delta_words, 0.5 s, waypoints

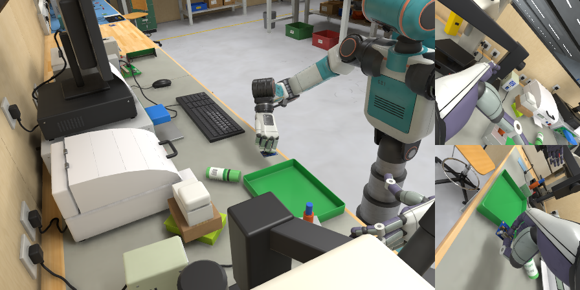R 111 655 934, -24 97 -5, 21 0 -98, 0, tips 18 38 103, 19 58 103, 7 33 76, -8 29 69, -17 30 61. L 243 453 459, -72 17 67, 67 -9 74, 93, tips 14 37 105, 21 -131 99, 4 -132 103, -13 -132 99, -32 -124 77. Camera 1567, -5 55 84, 100 9 0

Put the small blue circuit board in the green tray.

R right 72 up 10 near 174 cw 25t500504498i500498499m500500499r500500499l501501500 L right 0t500500499i500500500m500500501r500500500l500500500
